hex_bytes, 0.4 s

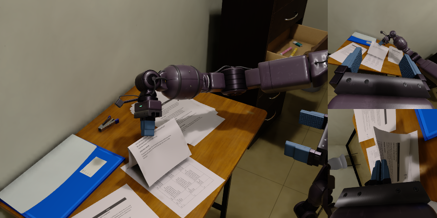R -68 770 879, -1 71 -71, -58 57 58, 2. L 290 526 592, -84 7 54, 53 -15 84, 94. Camera 1674, -1 61 79, 100 2 0

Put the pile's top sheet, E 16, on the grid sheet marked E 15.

74373B944A207F8941FFF800800800800800800000
